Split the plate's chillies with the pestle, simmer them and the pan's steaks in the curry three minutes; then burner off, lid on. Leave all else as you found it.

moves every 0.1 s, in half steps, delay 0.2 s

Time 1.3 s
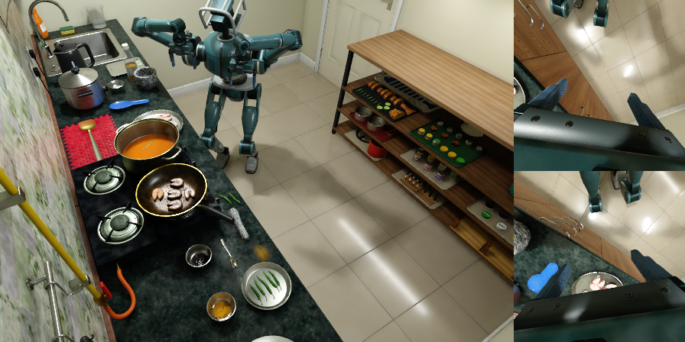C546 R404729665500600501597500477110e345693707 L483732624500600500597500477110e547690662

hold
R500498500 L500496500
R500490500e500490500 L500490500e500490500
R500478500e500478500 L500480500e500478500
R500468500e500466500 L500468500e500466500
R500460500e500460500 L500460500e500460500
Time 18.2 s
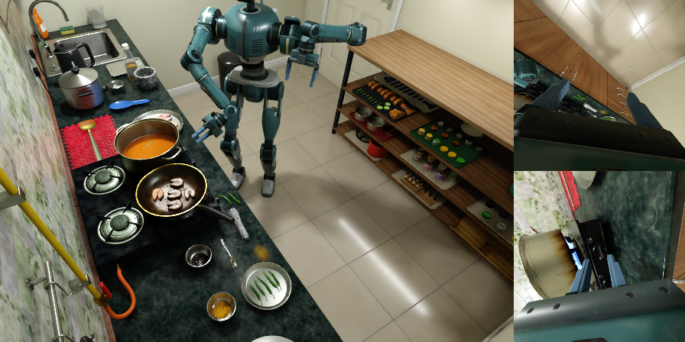C546 R425758556422544456540590519030e420689618 L543697575486596474590501456096e612665626

R460436567504504470500 L417496511508454501500e435424456
R458436568504504470500 L417496511507454502485e426424461
R457434569504504470500 L415494512507452502500e420430463
R457434569505506472500 L415496512506452500487e413436464
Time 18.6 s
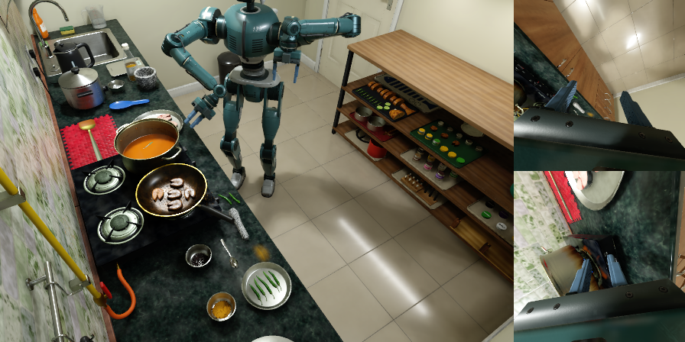C546 R417745570432560458558579520030e399675627 L526696577495597476599502487071e599650617

R458436568506506471500 L415500512506452500500e409444468
R458436568506506471500 L415508512503452500500e404452472
R460436569505506472500 L417526511502452499500e401466472
R460434569506506474500 L417546511502452499500e396476471
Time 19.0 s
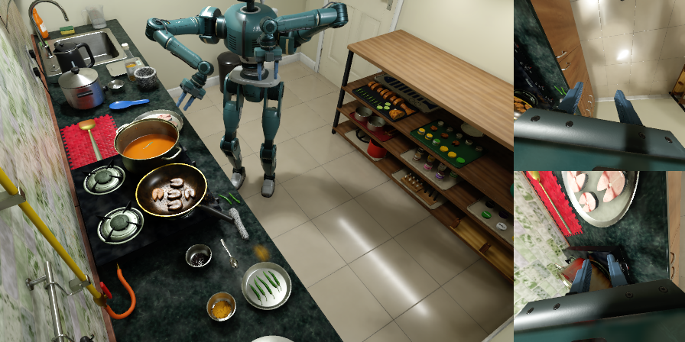C546 R408731584445575463574564520030e380665645 L508696580503598480597501523058e579637611

R461434568508506472500 L417560511502452499500e391488472
R461434568508508472500 L415564512500452500497e388496475
R460434569508508472500 L415566512499452498500e385506478
R460434569510508472500 L417566511497452497500e385514483
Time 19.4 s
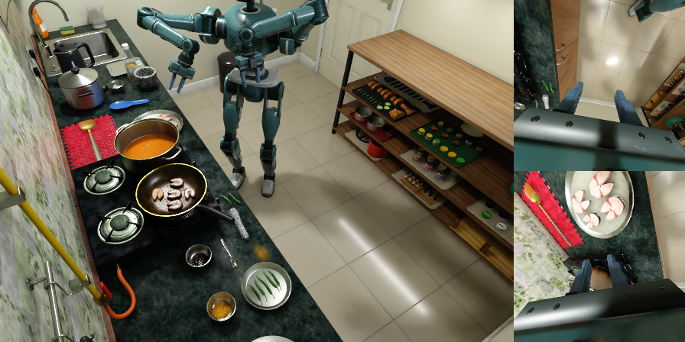C546 R400717599460586468586547518030e367663667 L491708583512598483583499556055e555634605

R460434569510508472500 L418564513497452497500e386522490
R461436565509508474500 L423562511496454498500
R466444559507508478500 L433552511496462498500
R474456546507506483500 L451538508496474498500
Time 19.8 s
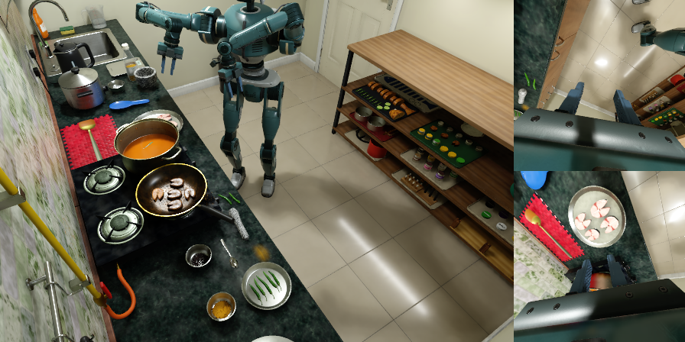C546 R392703614477594475595527516030e362666687 L473722585520597487559499581055e530638603

R485474526505502490500 L476520503497486500500
L494506500
R500498500
hold
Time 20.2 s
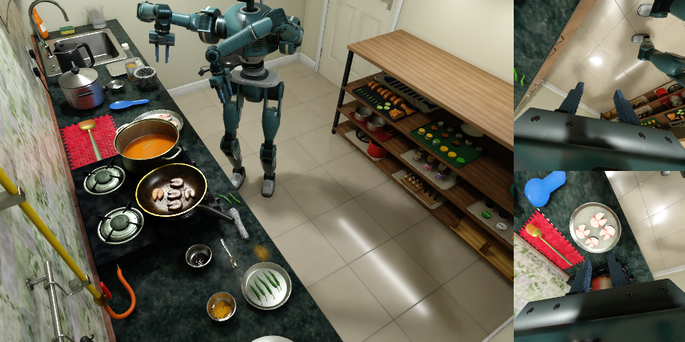C546 R389697620485597479597518514030e361668693 L466727587523597488548500588055e522642603

R500500500 L500498500500500500500
B501501499
L500500500 B502503498
B505506497
B507508496
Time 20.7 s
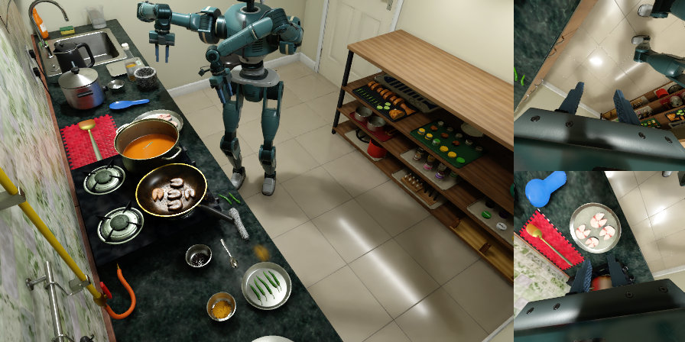C546 R389697620485596479597519514030e361668693 L467727586522597487548500588055e522642602

B509511495
B510513493
B512516492
B514518491
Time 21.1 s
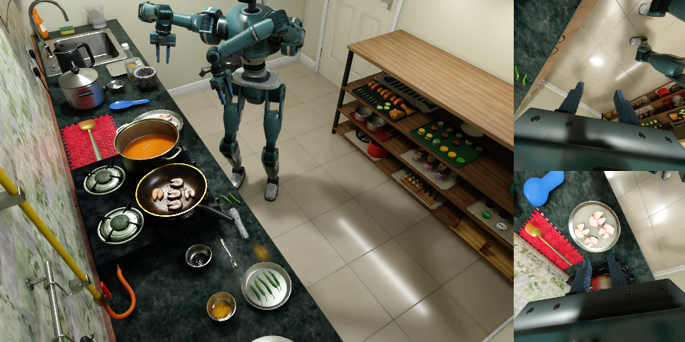C546 R391697617484596479597519513030e364668690 L468727583522597487549500587055e524642597

B516520490
B518522488
B520524487
B522526486
